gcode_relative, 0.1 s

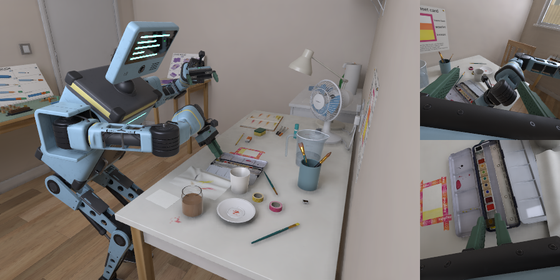R 524 109 44, 56 -4 -83, -17 -98 -7, 18. L 418 236 342, 48 -86 -19, -88 -48 -6, 110. Base. Camera 809 -936 573, -27 88 -39, 96 29 -1

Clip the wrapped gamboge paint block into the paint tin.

T1 G91 G1 X4.6 Y-1.1 Z-3.0 A3.0 B-0.7 C0.0 S16.0
